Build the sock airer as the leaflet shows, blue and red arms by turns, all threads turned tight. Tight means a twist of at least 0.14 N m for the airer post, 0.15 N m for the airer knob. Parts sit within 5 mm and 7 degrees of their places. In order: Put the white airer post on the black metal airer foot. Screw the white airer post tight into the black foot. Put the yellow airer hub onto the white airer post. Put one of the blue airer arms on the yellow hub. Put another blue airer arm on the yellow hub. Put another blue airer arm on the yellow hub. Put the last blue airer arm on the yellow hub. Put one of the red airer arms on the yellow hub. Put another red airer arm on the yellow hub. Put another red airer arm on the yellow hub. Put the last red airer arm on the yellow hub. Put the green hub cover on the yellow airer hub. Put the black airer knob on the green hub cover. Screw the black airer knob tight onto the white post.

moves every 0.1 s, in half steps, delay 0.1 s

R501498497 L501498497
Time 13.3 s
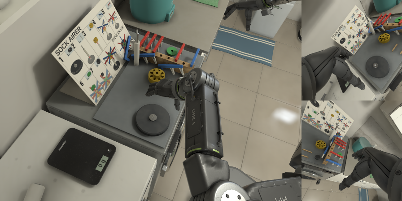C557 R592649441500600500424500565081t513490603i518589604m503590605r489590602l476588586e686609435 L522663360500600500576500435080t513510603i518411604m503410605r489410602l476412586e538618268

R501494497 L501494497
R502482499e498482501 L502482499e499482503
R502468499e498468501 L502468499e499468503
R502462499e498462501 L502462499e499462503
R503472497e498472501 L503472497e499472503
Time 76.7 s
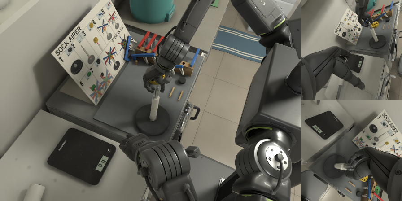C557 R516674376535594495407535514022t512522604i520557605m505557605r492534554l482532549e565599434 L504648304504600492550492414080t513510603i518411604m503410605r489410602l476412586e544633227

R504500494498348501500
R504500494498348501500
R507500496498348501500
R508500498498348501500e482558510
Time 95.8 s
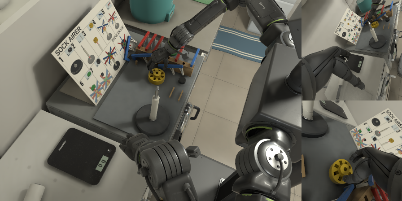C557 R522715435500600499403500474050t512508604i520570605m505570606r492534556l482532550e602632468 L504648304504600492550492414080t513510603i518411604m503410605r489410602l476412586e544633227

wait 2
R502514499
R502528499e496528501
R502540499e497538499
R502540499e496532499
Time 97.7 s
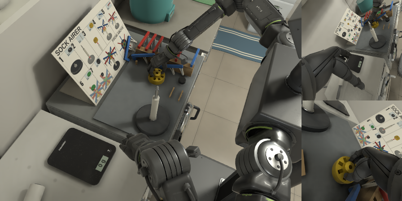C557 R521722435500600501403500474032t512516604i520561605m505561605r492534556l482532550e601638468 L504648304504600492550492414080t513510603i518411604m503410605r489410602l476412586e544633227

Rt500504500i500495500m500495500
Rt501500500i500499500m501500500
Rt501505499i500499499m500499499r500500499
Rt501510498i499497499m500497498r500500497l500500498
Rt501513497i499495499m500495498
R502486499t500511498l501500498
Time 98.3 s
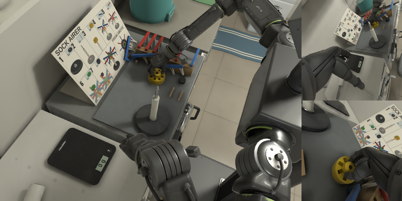C557 R521722435500600501403500474028t513519604i520559605m505559605r492534553l482533548e601638468 L504648304504600492550491414080t513510603i518411604m503410605r489410602l476412586e544633227

R502466499t500511498i500493499m500494499r500500498l501500498e516494503
R501434497r500500498e525482506
R503402495r500500498l500500498e531466505
R498374482i499495499r500500498l500500498
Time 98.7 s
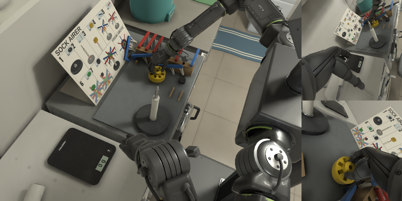C557 R521713435500600501403500474027t512519604i521558605m505559605r492534551l483533546e605636469 L504648304504600492550491414080t513510603i518411604m503410605r489410602l476412586e544633227

R494358464
R490354442r500500498l500501498
R486356425e480438490
R481364409e459434484
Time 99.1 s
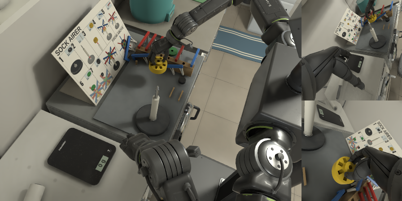C557 R520691427499600501403500474027t512519604i520558605m505559605r492534549l482533544e606627468 L504648304504600492550491414080t513510603i518411604m503410605r489410602l476412586e544633227

R479372397499498498500t501512498r499501499l500501499e446428478
R478378387
R480386382
R484394375
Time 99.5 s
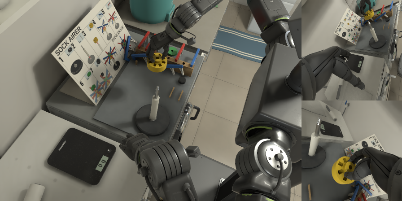C557 R516670410500600501403501474027t512519605i520558605m505559605r491535548l482534543e596615464 L504648304504600492550491414080t513510603i518411604m503410605r489410602l476412586e544633227

R489402369r500501499l500501500e422426443
R493416363e422426435
R501434361e424430428
R506464378
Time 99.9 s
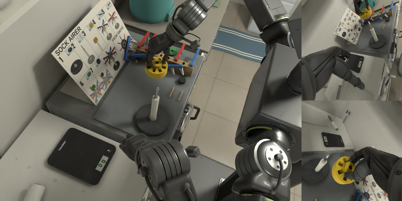C557 R515656388500600501404501474027t512519605i520558605m505559605r491536547l482535543e584603454 L504648304504600492550491414080t513510603i518411604m503410605r489410602l476412586e544633227

R511502410
R510522446
hold
hold
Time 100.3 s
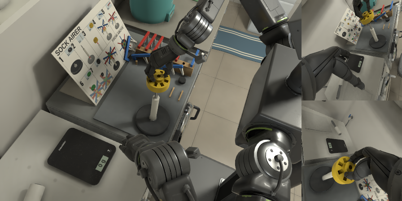C557 R516657376501600501404501474027t512519605i520558605m505559605r491536547l482535543e577600447 L504648304504600492550492414080t513510603i518411604m503410605r489410602l476412586e543633227

R504502499
hold
hold
R504504501501502502500t502511498
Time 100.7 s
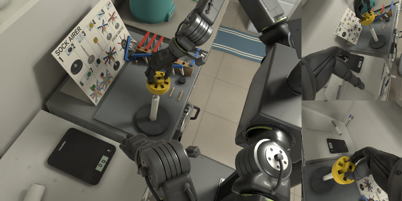C557 R516658376500600501404501474027t512519605i520558605m505559605r491536547l482535543e576600447 L504648304504600492550492414080t513510603i518411604m503410605r489410602l476412586e544633227

R504510501501504502500
R504518501501504502500
R504524501
R504534501
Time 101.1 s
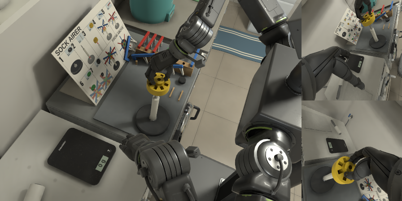C557 R516660376500600501403500475027t513519605i520558605m505559605r491536547l482535543e575601447 L504648304504600492550492414080t513510603i518411604m503410605r489410602l476412586e544633227

R504542501
R503548501
R503550501e483522499
R503550501e483522499
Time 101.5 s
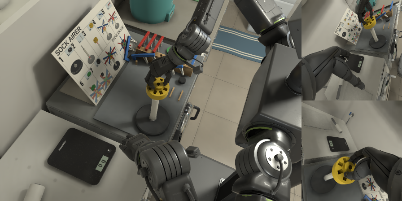C557 R516668376500600501403500476027t513519605i520558605m505559605r491536547l482535543e573605447 L504648304504600492550492414080t513510603i518411604m503410605r489410602l476412586e544633227

R504550501e483524499
R504544501e485524501
R504536501
R504522499
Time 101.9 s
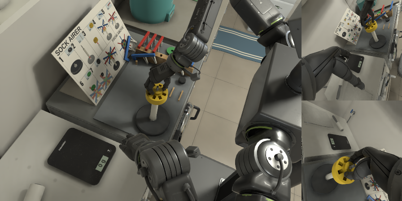C557 R516675376500600501403500476027t513519605i520558605m505559605r491536547l482535543e571609447 L504648304504600492550492414080t513510603i518411604m503410605r489410602l476412586e544633227

hold
hold
hold
Rt501509498i499496499m500495498
Rt500503500i500499500m500498500
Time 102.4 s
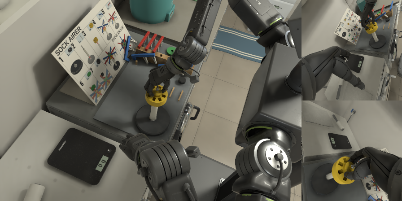C557 R516677376500600501403500476027t513519605i520558605m505559605r491536547l482535543e570609447 L504648304504600492550492414080t513510603i518411604m503410605r489410602l476412586e544633227

Rt500499500i500501500m500501500
Rt500499500i500501500m500501500
Rt501498500i500502500m500502500
Rt501498500i500503500m500502500
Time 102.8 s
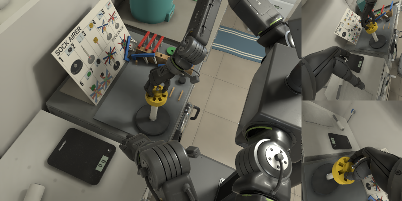C557 R517677376500600501403500476032t513516605i520560606m505561606r491536547l482535543e570609447 L504648304504600492550492414080t513510603i518411604m503410605r489410602l476412586e544633227

Rt500495500i500506500m500505500r500500501l500499501
Rt500494500i500507500m500507500r500499504l500500502
Rr500499503l500499503
Rr500499505
Rr500499504l501498504
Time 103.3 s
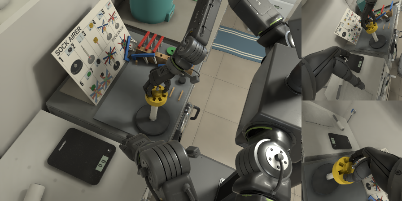C557 R517677376500600501403500476044t513511605i520567606m505568606r492535551l481534545e570609447 L504648304504600492550492414080t513510603i518411604m503410605r489410602l476412586e544633227

Rr500499504
R503496501r500500502
R503486501l500500502
R503474501
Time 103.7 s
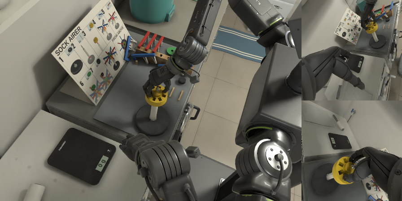C557 R517677376500600501403500476045t513510605i520568606m505568606r492534555l482533549e570609447 L504648304504600492550492414080t513510603i518411604m503410605r489410602l476412586e544633227

R503474501
hold
hold
hold
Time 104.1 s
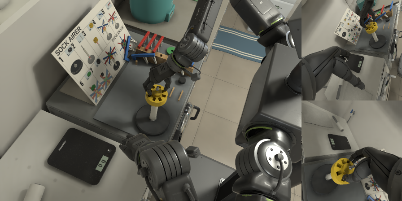C557 R517673376500600501403500476045t513510605i520568606m505568606r492534555l482533550e571608447 L504648304504600492550492414080t513510603i518411604m503410605r489410602l476412586e544633227

hold
hold
hold
R505498503
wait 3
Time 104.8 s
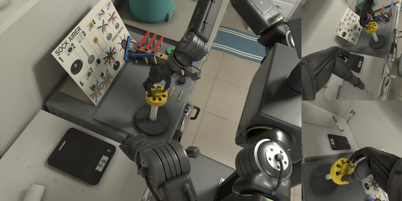C557 R517673376500600501403500476045t513510605i520568606m505568606r492534555l482533550e572607447 L504648304504600492550492414080t513510603i518411604m503410605r489410602l476412586e544633227

hold
R503474501t500505500i500495500m500494500
R505450503t500511500m500489500
R509432510498498501500i500495500m500494500
R520436521498494501500t500505500i500494500m500495500
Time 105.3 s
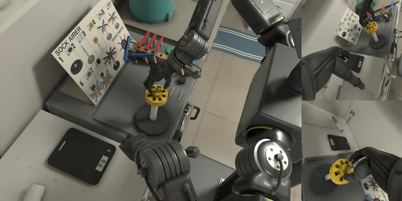C557 R517669376500600501403500476032t513517605i520563606m505561606r492534555l482533550e574605448 L504648304504600492550492414080t513510603i518411604m503410605r489410602l476412586e544633227

R530460539497490499500t500501499i500498499m500497499e558492536
R538492559496484499500t500506498i499496499m500495498r500500499l500500499e571514550
R548530583493474498500t500502500i500499500m500499500r500500501l501500500e592546569
R555558602492462496500t500505499i500497500m500498500r500500499l500500499
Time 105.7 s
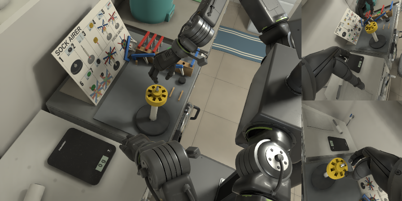C557 R521663383500600499405499469022t513523604i520559605m505556604r492534555l482533550e585606456 L504648304504600492550492414080t513510603i518411604m503410605r489410602l476412586e544633227

R560580617490452495500t501508498i500495499m500497499r500500498l500500498
R560592626489444493500t500498500i500499500m500501500r500500501l500500501
R559600630487438492500l500500501
R556602631488434489500i500502501m500503501
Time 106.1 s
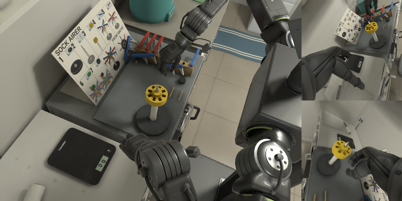C557 R529676402504600494416500445018t513525603i520556605m505556605r492534555l482533550e604622467 L504648304504600492550492414080t513510603i518411604m503410605r489410602l476412586e544633227

R553604630488434489500
R551602631490436489500
R550600627492442490500e511548501
R546594622493450492500e496536499
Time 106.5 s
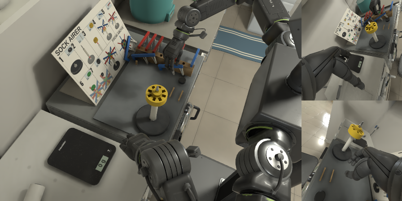C557 R538693423513599490441500419023t513522604i520557605m505557605r492534556l482533550e612634470 L504648304504600492550492414080t513510603i518411604m503410605r489410602l476412586e544633227

R541580605496462493500
R531562582498472494500
R521536550
hold
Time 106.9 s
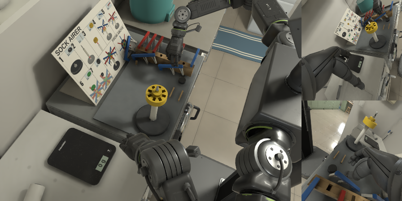C557 R544705440519598490458498409023t513522604i520557605m505558605r492534556l482533550e611638470 L504648305504600492550492414080t513510603i518411604m503410605r489410602l476412586e544633227

R504504507
hold
hold
hold
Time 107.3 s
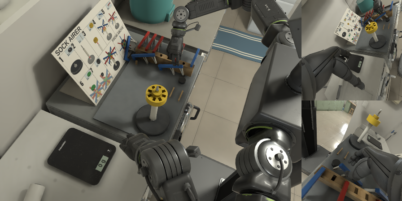C557 R544707442520598491461500408023t513522604i520557605m505558605r492534556l482533550e611638470 L504648304504600492550492414080t513510603i518411604m503410605r489410602l476412586e544633227

hold
hold
R499500498
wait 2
R501498497
hold
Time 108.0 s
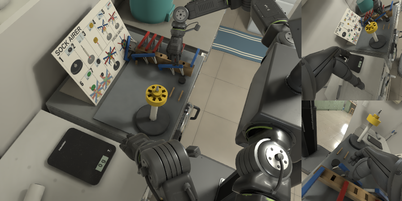C557 R544707442520598491461500408023t513522604i520557605m505558605r492534556l482533550e611638469 L504648304504600492550491414080t513510603i518411604m503410605r489410602l476412586e544633227

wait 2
R504512499
R507524496
R509536495
R509536495
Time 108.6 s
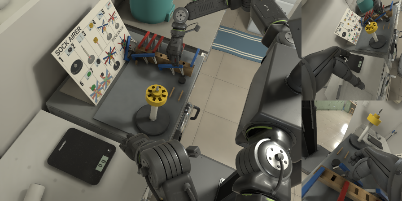C557 R544709441520598491460500408023t513522604i520557605m505558605r492534556l482533550e611639469 L504648304504600492550492414080t513510603i518411604m503410605r489410602l476412586e544633227

R507526496
R504514499
hold
hold
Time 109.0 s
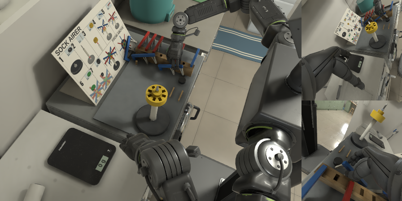C557 R545713441520598491461500408023t513522604i520557605m505558605r492534556l482533550e610641469 L504648304504600492550491414080t513510603i518411604m503410605r489410602l476412586e544633227

hold
Rt500502501i500497500m500497500
Rt500504501i500495500m500495500
Rt500504500i500495500m500495500
Rt500506500i500494500m500495500
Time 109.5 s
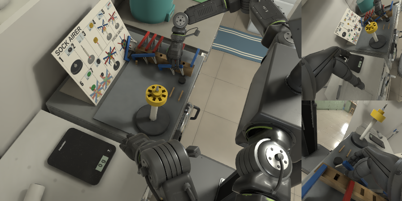C557 R545713441520598491461500408017t513524605i520554606m505554605r492534556l482533550e610641469 L504648304504600492550491414080t513510603i518411604m503410605r489410602l476412586e544633227

Rt500505500i500494500m500495500
Rt500505500i500494500m500495500
Rt500500499i500499500m500497500
Rt500507498i499497499m500498499r500500499
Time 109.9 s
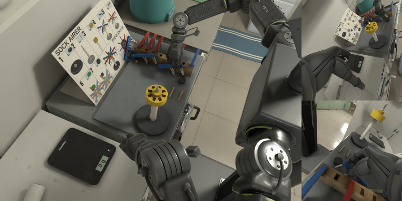C557 R545713441520598491461500408009t513527605i520549606m505549606r492534556l482533550e610641469 L504648304504600492550492414080t513510603i518411604m503410605r489410602l476412586e544633227

Rt501512496i499495498m500497498r500500497l501500498
Rt502516495i499493497m499495497
R502496499m499494497r500500497l501500498
R504480499m499493497l501500498
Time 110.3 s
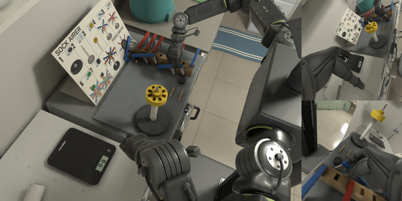C557 R545713441520598491461500408007t513529604i520548606m505549605r492534553l482533548e610641469 L504648304504600492550491414080t513510603i518411604m503410605r489410602l476412586e544633227

R503460497500498500500i498493497r500500498
R504438488503494501500r500500498l500500498
R506422473505488503500e509468503
R503406444510476505500r500500498l500500498e504460501
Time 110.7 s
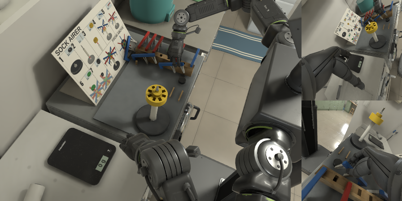C557 R545707440519598492462500407007t513529604i519548605m505549605r492534551l483533546e612638470 L504648304504600492550491414080t513510603i518411604m503410605r489410602l476412586e544633227

R502394417514464510500e487452498
R500390392517450513500t501514495r500501498l500501498e472452497
R500388378518442517500
R500392372520438521500
